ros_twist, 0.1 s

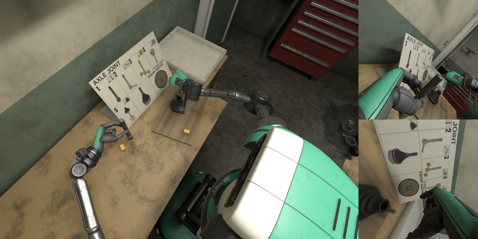R 538 -330 152, 17 -68 -71, 97 23 1, 72, tips 15 -12 123, 15 106 124, 6 43 75, -10 40 66, -22 39 60. L 546 37 180, -39 -89 -24, -92 40 -1, 12, tips 15 -32 124, 23 -59 125, 6 -59 125, -10 -43 56, -22 -42 51. Base. Camera 225 170 867, 23 -41 -88, -77 -63 9

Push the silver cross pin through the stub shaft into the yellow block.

right_twist: {linear: {x: 0.009, y: -0.020, z: -0.118}, angular: {x: 0.00, y: 0.00, z: 0.00}}
right_gripper: {position: 0.067}
right_thumb: {thumb_x: 0.002, thumb_y: 0.042, thumb_z: 0.009}
right_index: {index_x: -0.003, index_y: -0.041, index_z: 0.005}
right_middle: {middle_x: 0.000, middle_y: 0.000, middle_z: 0.000}
right_ring: {ring_x: 0.000, ring_y: 0.000, ring_z: 0.000}
right_little: {little_x: 0.000, little_y: 0.000, little_z: 0.000}
left_twist: {linear: {x: -0.024, y: 0.025, z: -0.118}, angular: {x: 0.06, y: -0.08, z: -0.04}}
left_gripper: {position: 0.000}
left_thumb: {thumb_x: 0.000, thumb_y: 0.000, thumb_z: 0.000}
left_index: {index_x: 0.000, index_y: 0.000, index_z: 0.000}
left_middle: {middle_x: 0.000, middle_y: 0.000, middle_z: 0.000}
left_ring: {ring_x: 0.000, ring_y: 0.000, ring_z: 0.000}
left_little: {little_x: 0.000, little_y: 0.000, little_z: 0.000}
cmd_vel: {linear: {x: 0.000, y: 0.000}, angular: {z: 0.00}}
